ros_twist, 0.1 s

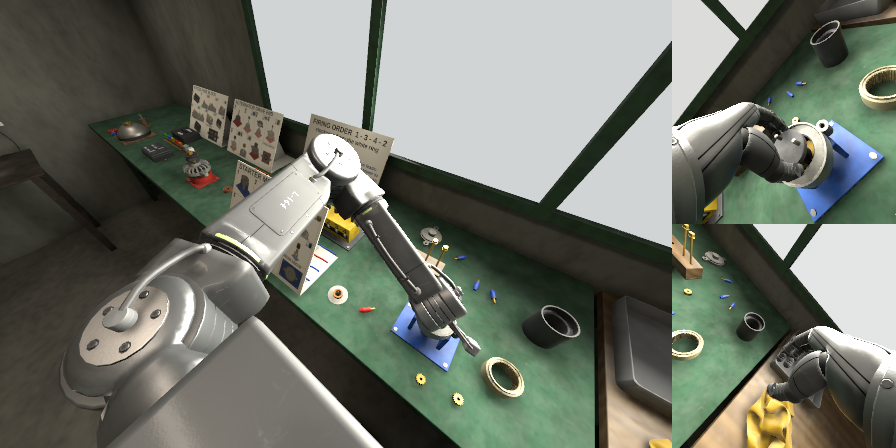R 452 -360 273, -1 0 -100, 99 17 -1, 31, tips 13 17 105, 20 61 105, 5 61 105, -9 34 55, -18 32 50. L 450 8 129, 1 1 -100, -99 15 -1, 44, tips 13 -11 105, 20 -68 105, 5 -68 105, -9 -35 47, -18 -35 43. Base. Camera 117 50 662, 55 45 -70, 64 -77 0

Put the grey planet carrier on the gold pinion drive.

right_twist: {linear: {x: 0.000, y: 0.000, z: 0.000}, angular: {x: 0.00, y: 0.00, z: 0.00}}
right_gripper: {position: 0.030}
right_thumb: {thumb_x: 0.000, thumb_y: 0.000, thumb_z: 0.000}
right_index: {index_x: 0.000, index_y: 0.000, index_z: 0.000}
right_middle: {middle_x: 0.000, middle_y: 0.000, middle_z: 0.000}
right_ring: {ring_x: 0.000, ring_y: 0.000, ring_z: 0.000}
right_little: {little_x: 0.000, little_y: 0.000, little_z: 0.000}
left_twist: {linear: {x: 0.003, y: -0.001, z: -0.010}, angular: {x: 0.00, y: 0.00, z: 0.00}}
left_gripper: {position: 0.029}
left_thumb: {thumb_x: 0.000, thumb_y: 0.000, thumb_z: 0.000}
left_index: {index_x: 0.000, index_y: 0.000, index_z: 0.000}
left_middle: {middle_x: 0.000, middle_y: 0.000, middle_z: 0.000}
left_ring: {ring_x: 0.000, ring_y: 0.000, ring_z: 0.000}
left_little: {little_x: 0.000, little_y: 0.000, little_z: 0.000}
cmd_vel: {linear: {x: 0.000, y: 0.000}, angular: {z: 0.00}}
